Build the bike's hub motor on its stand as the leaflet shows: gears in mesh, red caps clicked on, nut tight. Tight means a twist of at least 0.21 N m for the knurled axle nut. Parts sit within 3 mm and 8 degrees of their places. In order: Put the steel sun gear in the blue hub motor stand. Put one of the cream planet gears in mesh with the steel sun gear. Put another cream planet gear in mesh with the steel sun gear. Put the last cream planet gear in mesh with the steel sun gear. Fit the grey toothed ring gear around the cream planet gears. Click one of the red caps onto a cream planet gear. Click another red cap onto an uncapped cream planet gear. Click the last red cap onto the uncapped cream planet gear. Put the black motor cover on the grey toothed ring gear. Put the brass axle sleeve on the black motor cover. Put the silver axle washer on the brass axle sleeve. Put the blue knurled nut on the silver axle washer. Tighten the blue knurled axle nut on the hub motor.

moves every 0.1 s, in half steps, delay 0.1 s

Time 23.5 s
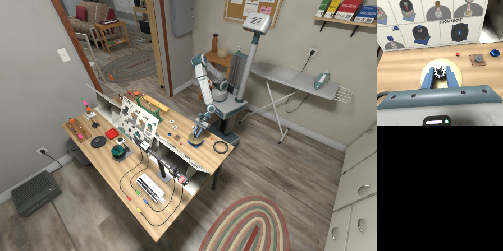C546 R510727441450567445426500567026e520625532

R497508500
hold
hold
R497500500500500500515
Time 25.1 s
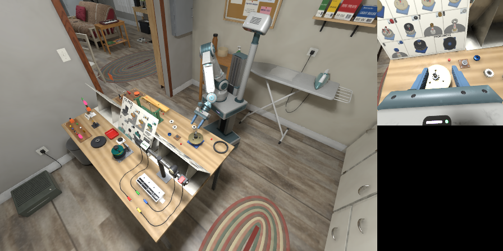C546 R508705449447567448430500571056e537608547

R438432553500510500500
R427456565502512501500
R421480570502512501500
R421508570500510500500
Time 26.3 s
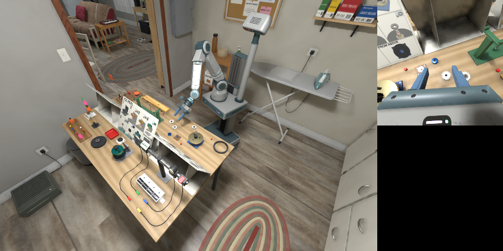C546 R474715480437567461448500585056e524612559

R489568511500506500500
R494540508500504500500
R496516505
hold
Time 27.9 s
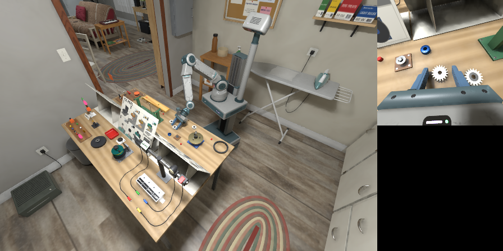C546 R467744481440567456441500581056e500633558

R500500500500500500460
R500500500500500500490
R500500500500500500490
R500498500500500500490
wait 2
R500500500
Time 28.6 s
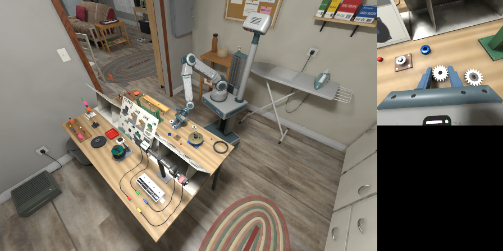C546 R467744481440567456441500581038e500633558

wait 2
R503478500
R507454498
R524434486500498500500
R546432473500494500500
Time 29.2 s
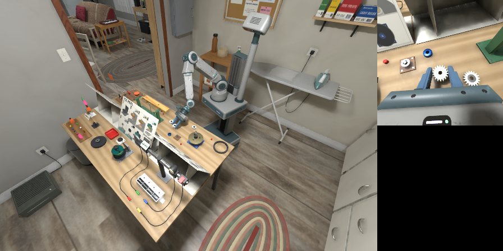C546 R467739480440567456441500581038e504629559

R571440457500492500500
R584452446500490500500
R591460441500490500500
R594460441500490500500
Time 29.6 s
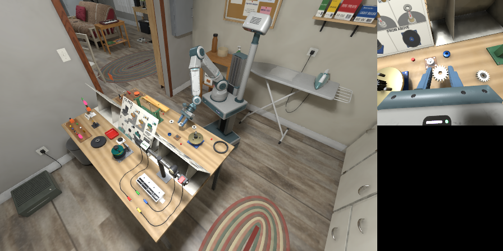C546 R483725470443567452436500576038e516618555

R595458442500490500500
R592460443500488500500
R590460443500488500500e544482476
R587462446501490498500e540486478
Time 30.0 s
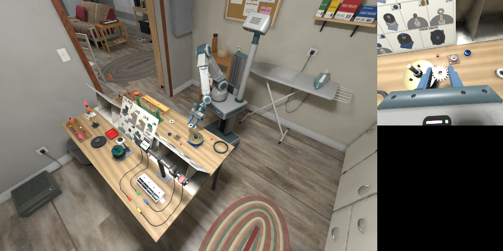C546 R501718459446566448431500572038e528612548

R571468457501492498500e532490482
R552478469500494500500
R525488484
hold
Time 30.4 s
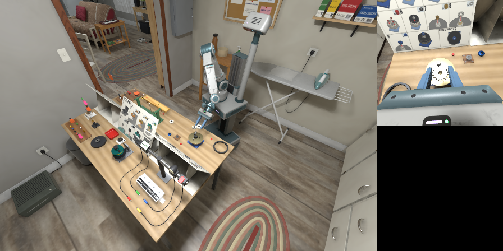C546 R517710449450567445426500568038e535610544

hold
hold
hold
R483500482
R464498462
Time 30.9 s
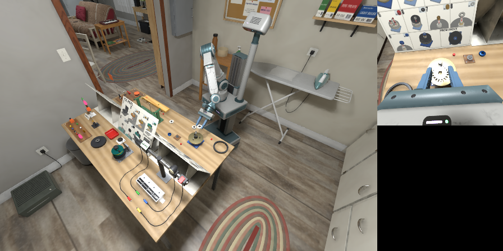C546 R517710449450567445426500567038e535610543

R445500440
R437506434
R456530453
R482554481
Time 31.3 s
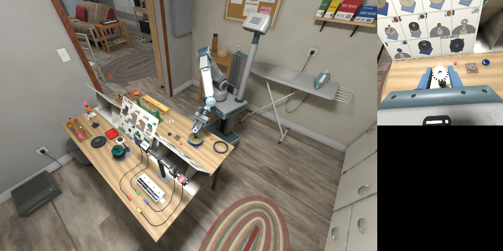C546 R507711438450567445426500568038e528616538

R500560500
R505552504
R500530503500502500500
hold
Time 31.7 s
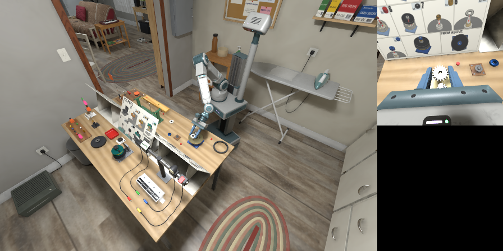C546 R505722436450567445426500567038e522623531

hold
hold
hold
R502504501
R502510501
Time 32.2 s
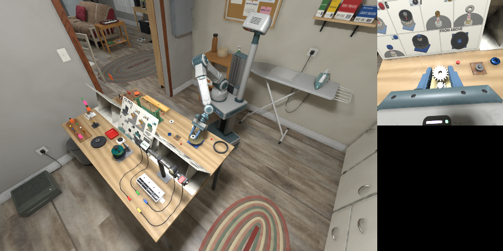C546 R505724436449567446427500568038e521624531

R500512500
R500510500e488512499
R500510500
R500512500
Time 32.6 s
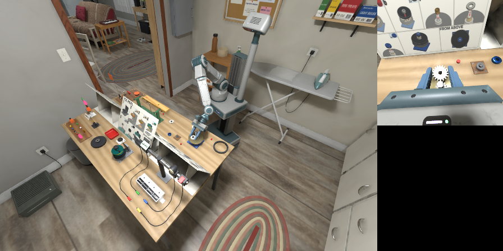C546 R505726436449567446427500568038e520626530

R500512500
R498498499
hold
hold
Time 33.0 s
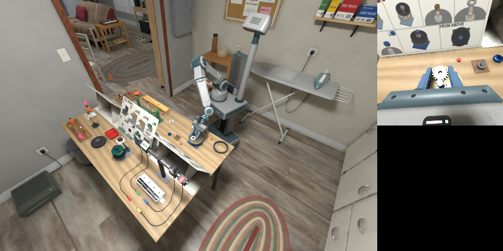C546 R505728436450567446427500568038e519627529

hold
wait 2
R499502502
R499506502
R499510502
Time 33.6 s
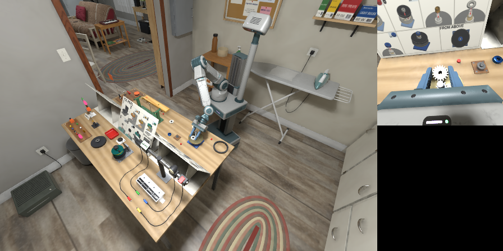C546 R505727436449567445427500568038e519627530

R498514499
R498514499
R498508499
R498510499
